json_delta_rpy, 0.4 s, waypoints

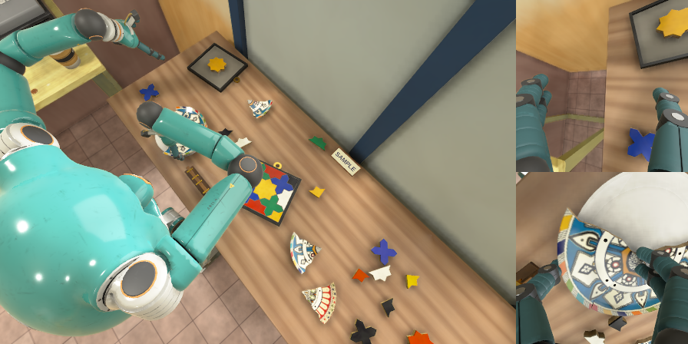R 350 118 859, 8 10 -99, 64 76 13, 89, tips 0 -55 146, 12 50 147, -12 51 147. L 542 433 993, 61 24 -76, -13 -91 -40, 126, tips 0 75 145, 12 -74 147, -12 -74 147. Base. Camera 263 -365 1636, 23 23 -94, 66 -75 -3

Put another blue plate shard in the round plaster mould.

{"right": {"position": {"x": -0.1, "y": 0.0, "z": 0.2}, "grip": 0.78, "thumb": {"thumb_x": 0.0, "thumb_y": -5.6, "thumb_z": -1.0}, "index": {"index_x": 0.0, "index_y": 0.0, "index_z": -0.4}, "middle": {"middle_x": 0.0, "middle_y": 8.0, "middle_z": -0.9}}, "left": {"position": {"x": 0.3, "y": -0.2, "z": -0.3}}, "base": {"forward": -0.1, "left": 0.0, "turn_left": 0.0}}
